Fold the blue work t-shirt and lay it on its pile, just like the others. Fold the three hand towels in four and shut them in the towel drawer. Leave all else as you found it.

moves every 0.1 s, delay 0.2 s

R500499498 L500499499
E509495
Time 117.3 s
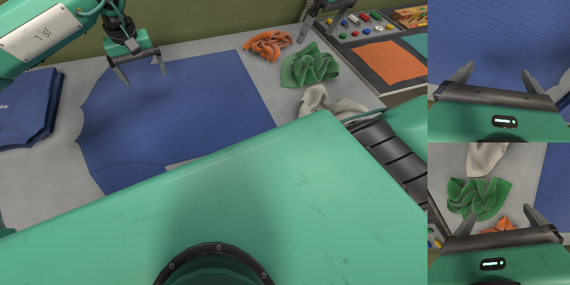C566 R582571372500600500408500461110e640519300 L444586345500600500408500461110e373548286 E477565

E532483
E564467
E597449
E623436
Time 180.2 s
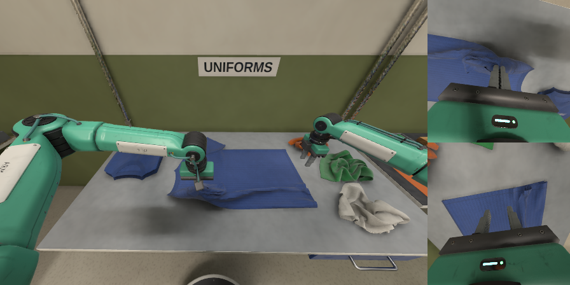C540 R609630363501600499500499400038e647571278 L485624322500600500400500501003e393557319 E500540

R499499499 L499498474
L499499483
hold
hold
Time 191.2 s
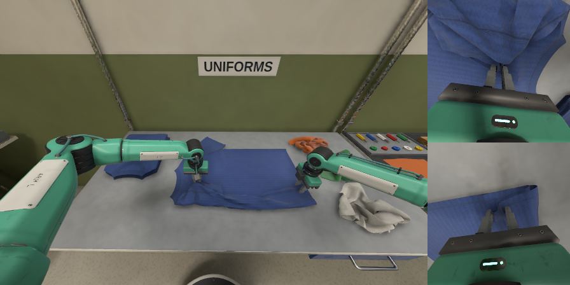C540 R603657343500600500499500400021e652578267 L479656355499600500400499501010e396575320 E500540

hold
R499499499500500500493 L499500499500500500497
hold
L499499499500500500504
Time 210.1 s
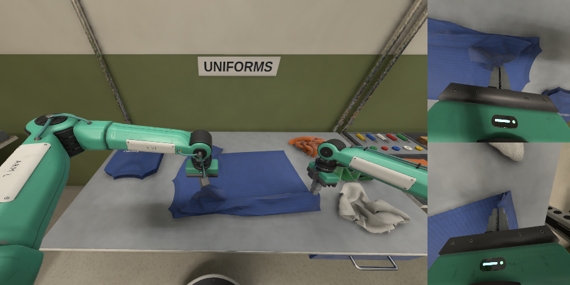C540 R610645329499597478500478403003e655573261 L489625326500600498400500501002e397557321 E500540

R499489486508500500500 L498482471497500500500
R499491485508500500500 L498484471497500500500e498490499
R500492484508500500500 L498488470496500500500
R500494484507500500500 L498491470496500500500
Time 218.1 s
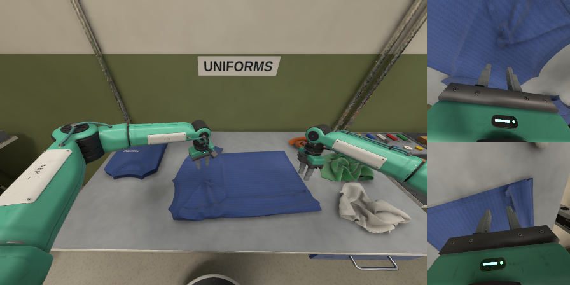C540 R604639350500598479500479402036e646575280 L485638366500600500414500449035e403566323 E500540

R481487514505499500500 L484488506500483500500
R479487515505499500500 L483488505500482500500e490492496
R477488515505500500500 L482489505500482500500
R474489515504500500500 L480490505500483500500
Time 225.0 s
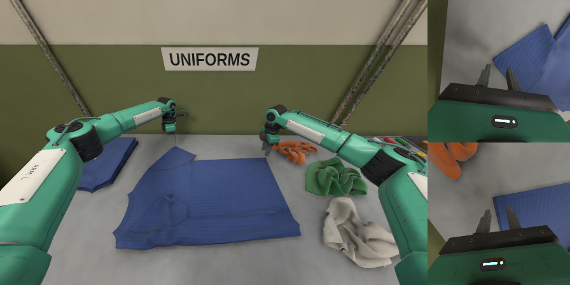C540 R567632380500600495505495400036e621577307 L443632404501600495525495403035e403566323 E500540

hold
R500507499 L499507498
R499515498 L499515498
R499520498 L499520498
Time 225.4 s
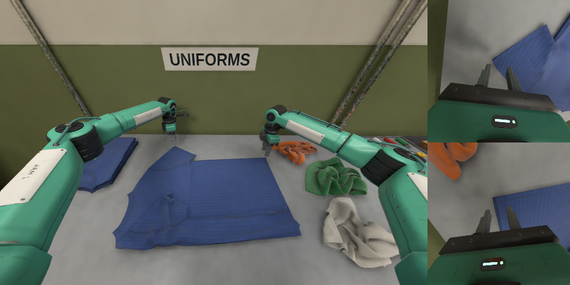C540 R567632380500600495505495400036e621577307 L444632405501600495525495403035e403566323 E500540

R499519499 L499519498
R498518498 L499518498
R498517497 L499517498
R499510498 L499511498
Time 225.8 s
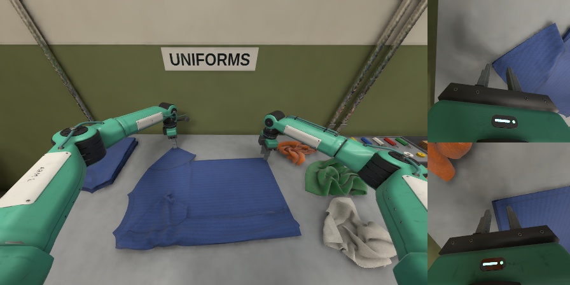C540 R566640380500600495505495400036e620582307 L443640404501600495525495403035e404571323 E500540

hold
hold
hold
hold
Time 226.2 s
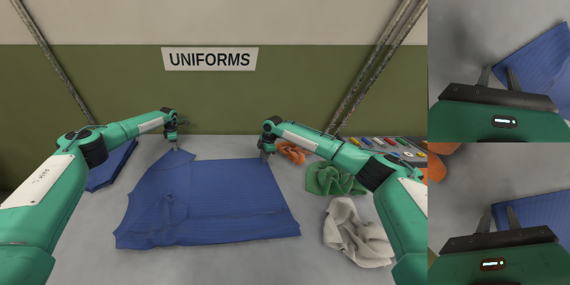C540 R566644380500600495505495400036e620583306 L443644404501600495525495403035e404572323 E500540

hold
L500499499
R500500499 L500500499
R500502499 L500501499
R500503499 L500502498
R499502499 L500503498
R499503499
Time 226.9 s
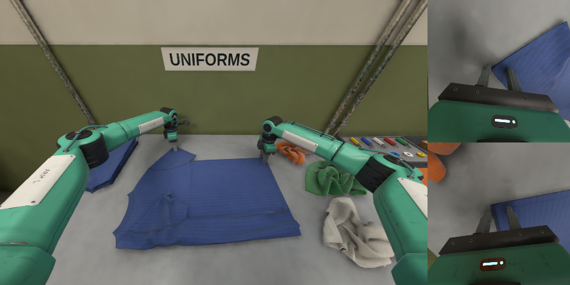C540 R566645380500600495505495400036e620583306 L443645404501600495525495403036e404573323 E500540

hold
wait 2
R499502499
R499502499499500500496 L500503498499500500496
R499502498
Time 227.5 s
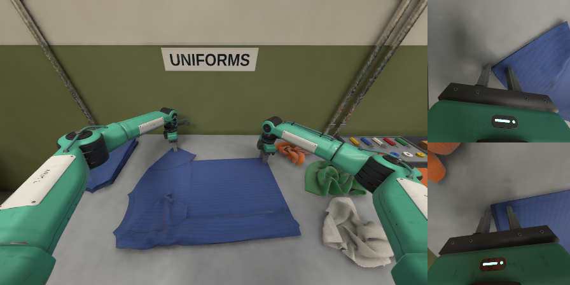C540 R566645380500600495505495400036e620583307 L443645405501600496525495403036e404573323 E500540

R500502497500500500494 L501503496499500500493
R500502496 L501503495
R500502496500500500494 L501502496500500500496
R500502496 L501502495
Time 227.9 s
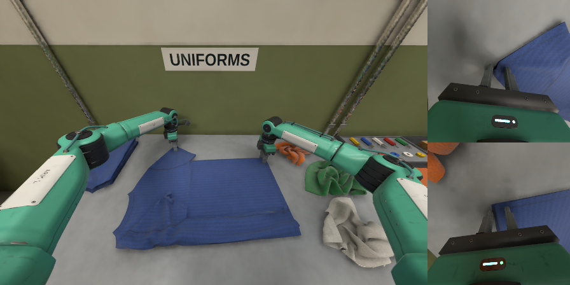C540 R566645380500600495505495400026e620583307 L443645404502600495525495403025e404573323 E500540

R500502497500500500496 L500503496500500500495
R500502496 L500502496
R500503496500500500495 L500503496500500500496
R500502496 L500503496
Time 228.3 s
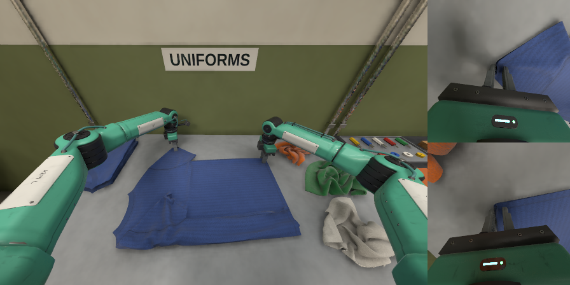C540 R566645379500600495505495400017e621584306 L444645403502600495525495403017e403573323 E500540

R500502497500500500496 L500502496500500500497
R500502496 L500503496
R500503496500500500497 L500503496500500500497
R500502496
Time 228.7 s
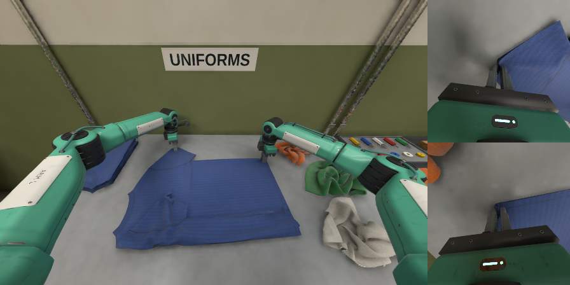C540 R566645378500600495504495400008e621584306 L444645402502600495525495403009e402572322 E500540

R500502497 L500503496
R500502496
R500503496 L500502495
R500502497499500500500
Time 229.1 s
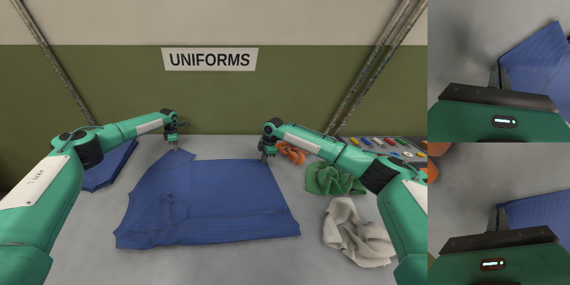C540 R566645377500600495505495400003e622584305 L444645401502600496525495403004e401572322 E500540

R500502497 L500503497
hold
hold
hold
hold
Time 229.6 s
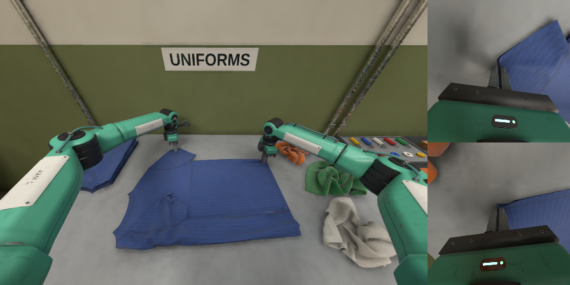C540 R566645376500600495505495400003e622584305 L444645401502600496525495403004e401572322 E500540

R500496496500500500500 L500491493
R500490494 L500480488
R500487494501500500500 L500472486501501501500
R500488495502500500500 L501471486502502501500
R500490495503500500500 L500473486502502500500
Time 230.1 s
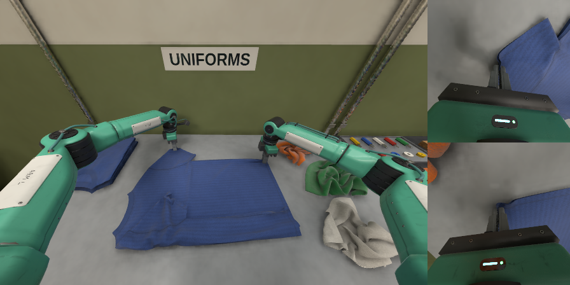C540 R566642374500600495505495400003e624582303 L444638397501600496525496403004e396568320 E500540

R500492495503500500500 L500474486502502500500
R500492495503500500500 L501475485502502501500
R501492494503500500500 L501475483502502501500
R501492493504500500500 L501476482501502500500
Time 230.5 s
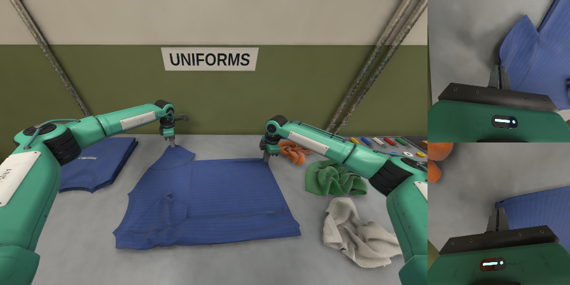C540 R566638373500600500505500400003e627581302 L445627391500600499522499402004e389562317 E500540

R500492492505500500500 L501477481501503500500
R500492492505500500500 L501478479502503500500
R500492492504500501500 L501478477502503500500
R500493491504500501500 L500480477501503500500
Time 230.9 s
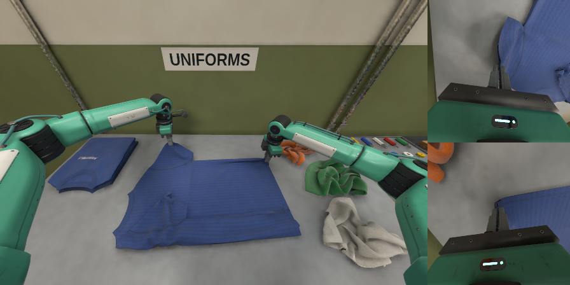C540 R566635370500600507505507400003e630580298 L445617383499600502518502402004e382558313 E500540

R500494491505500500500 L501482477501503500500
R500495491505500500500 L502485476502503500500
R500495491505500500500 L501487474502503500500
R500496490505500500500 L501488473501504500500
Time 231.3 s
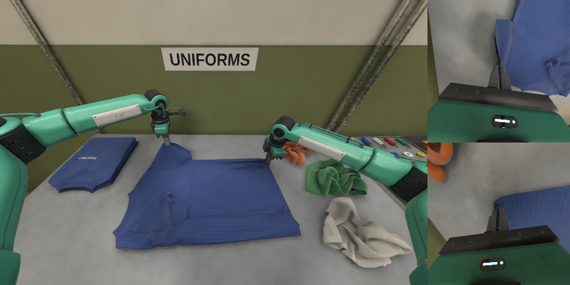C540 R566633366499599513504513401003e634580295 L446610373499600505513505401004e376554308 E500540

R501496489505500500500 L501488472501504500500e489493490
R500496489505500500500 L502489472501504500500
R501496489505500500500 L502491471502504500500
R501497489505500500500 L501493471502503500500
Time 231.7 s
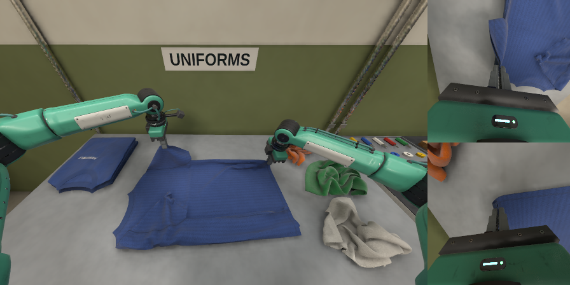C540 R567631362499598521504521402003e638579291 L446605362500600508507508401004e370551304 E500540

R501498490505500500500 L501495471501503500500
R500500490505500501500 L502498471501504500500
R501501490505500500500 L502501471501504500500
R501501489504500500500 L502504471501503500500
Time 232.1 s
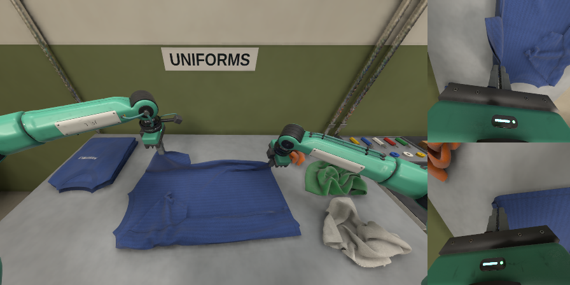C540 R567631358499596528504528404003e641579286 L447603350500599510502510401004e365551299 E500540

R500501489504500500500 L502506471501504500500e494501493
R501502490505500500500 L502508471501504501500e493500493
R500503490505500500500 L502510471501504501500
R500504491505500500500 L501512473501503500500
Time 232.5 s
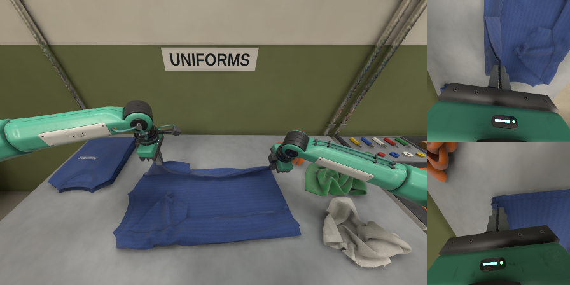C540 R567632354499594535504535406003e644580282 L448606337500599512496512401004e362551295 E500540

R501503492505500500500 L501512474501503500500
R500504492504500501500 L501513475500503500500
R500504492504500501500 L501515476500503500500
R501504493504500500500e502500495 L501517477500503500500
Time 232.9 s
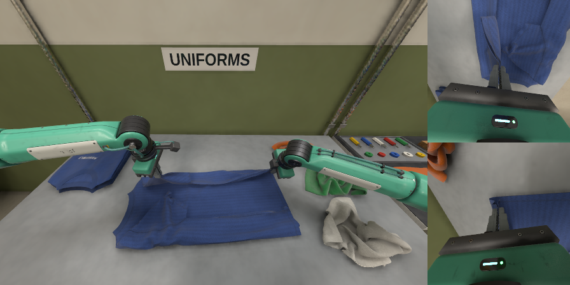C540 R567634351498591541504541409003e647581278 L448611326500599514492514401004e359554293 E500540

R500504494504500500500e503499495 L501519477500503501500
R500505494504500500500 L501521478
R500507494504500500500 L501522480501502500500
R500506495504500500500 L501523481501503500500
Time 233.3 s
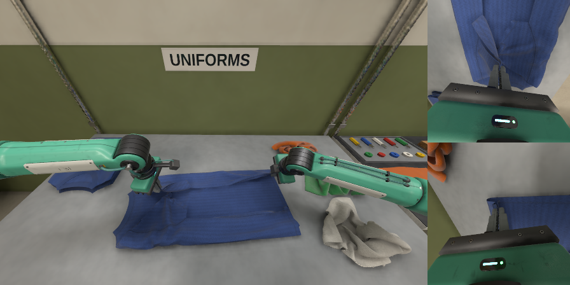C540 R568636348498589546504546412003e648581275 L449620317500599514488514402004e358558292 E500540

R500506495504500500500 L501523482
R500507495504499500500e501503497 L501523484501502500500e501510501
R501507495504500500500e502503495 L501524485501502500500
R501507495504500500500 L501525486501502500500
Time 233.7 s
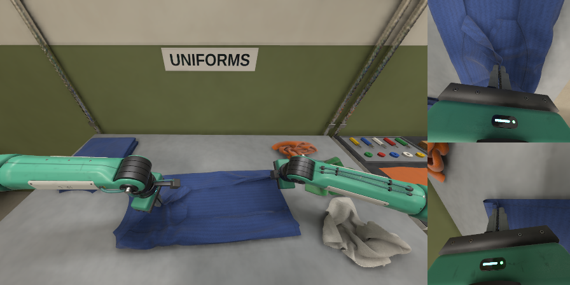C540 R567639346498586552504552414003e649582273 L449630310500599515485515402004e358563291 E500540

R500507495504500500500 L501524488501502500500
R500505497 L500515492
hold
hold
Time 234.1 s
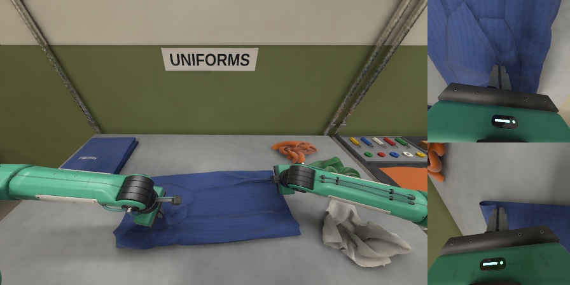C540 R568642345498583556504556417003e650584271 L450640306500599517482516403004e358568292 E500540

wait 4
L500500499
hold
hold
R500499496 L500500494497500500500
R501499494 L500500489494500500500
R501499493 L501500488493500500500
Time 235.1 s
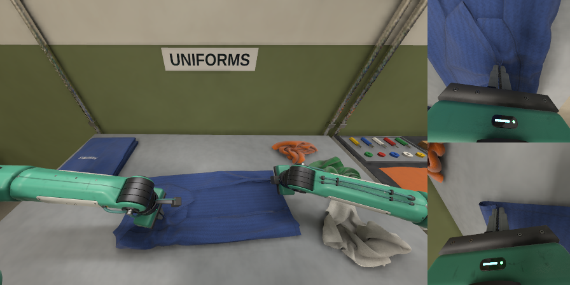C540 R568642345498583556504556417003e650584270 L450640305500599515482514403004e358568292 E500540

R501499493 L501500488493500500500
R501499493 L501500488493500500500
R501499493 L500500488493500500500
L500500492
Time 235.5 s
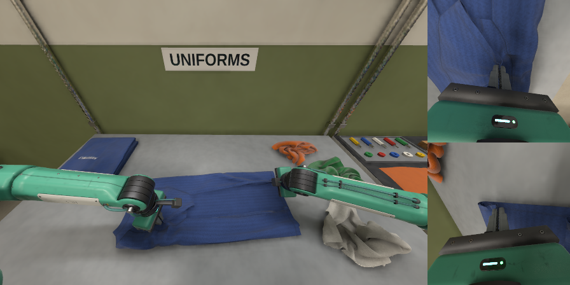C540 R568642342498583556504556417003e651583269 L450640300500600504482504402004e359569292 E500540

R500499498 L500499497498500500500
hold
hold
hold
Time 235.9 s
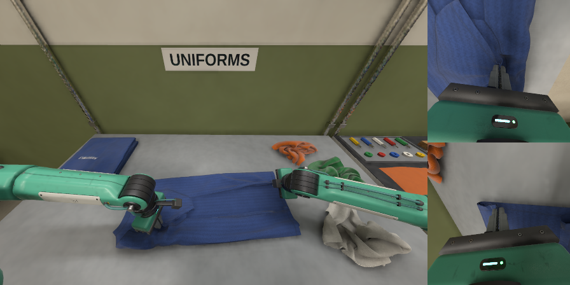C540 R568642341498583556504556417003e651583268 L450640298500600500482500402004e359569292 E500540

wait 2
R500498498500500500523 L500500498501500500523
R500496496499500500529 L500499497501499500529
R500488490494497499500 L500490497500496500500
R501480484489494497512 L500480498500492500511
R502473482486493496500 L502474499500489501500
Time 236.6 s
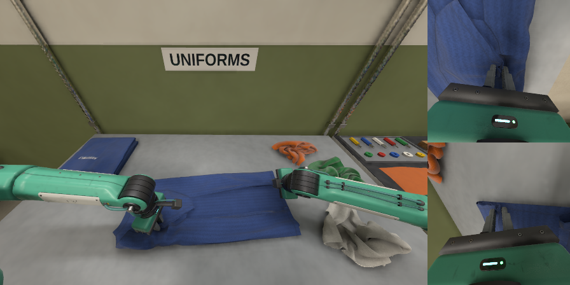C540 R569641340498584554504554416032e651581268 L450640297500600500483500401033e359568292 E500540

R504471484485492496500 L503473500500488500500
R505476490488489496500 L504478501500487500500
R506481496492486497500 L506484501500486500500e505491507
R507485500494485497500 L509486501500485500500e510492511
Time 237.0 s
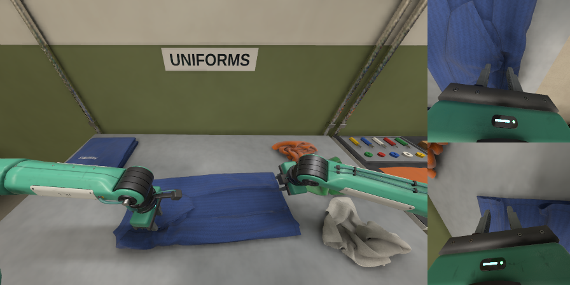C540 R570630333498593536517536408038e652575268 L451629298500600500499500400038e359564293 E500540

R508486501495484497500 L511487502500484500500e511493513
R510486502496483497500 L514488503500484500500
R511487503496483497500 L517489504500485500500
R512488505496484497500 L521490504500485500500
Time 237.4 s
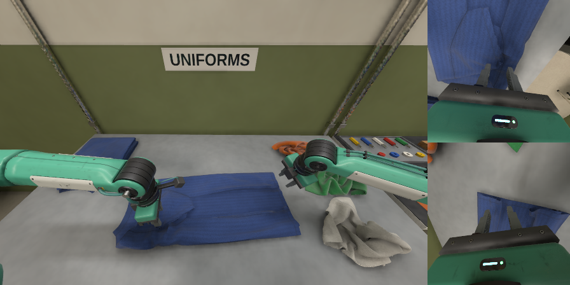C540 R573624333495596527540527412038e653571267 L455624299500600500523500403038e364561298 E500540

R512489506496483497500 L523490506501484500500
R513489508496483497500 L526490507501484500500
R514489510495483496500 L528491507500485500503
R515490513495483496500 L531492507500485500500e531492523
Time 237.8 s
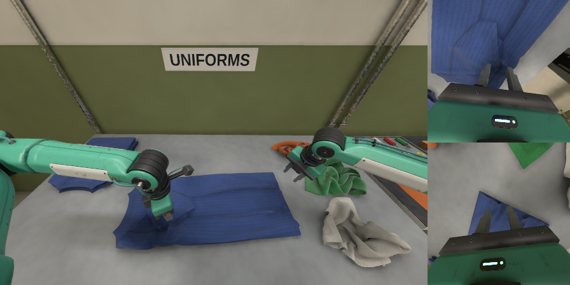C540 R579620336493598519562519424038e654569266 L464619301499600500545501411038e374559308 E500540

R516492515496484497500e497497508 L533493508500485500500
R517493517496484497500e496494510 L536493509500485500500
R518493519496483497500 L538494509501484499500
R519495523496483497500 L539496510501484499500
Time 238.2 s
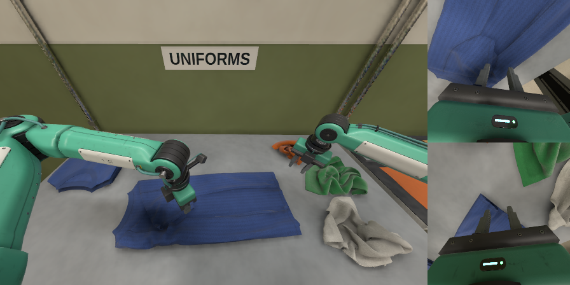C540 R586616342494599511580511441038e652567270 L479616305499600500564501423041e390555318 E500540

R520495526496483496503 L542496511500485499500
R520496530496483496500 L545497511500485500500
R520498530496485497500 L543499510501485500500
R513499519498491498500 L526499506501491499500
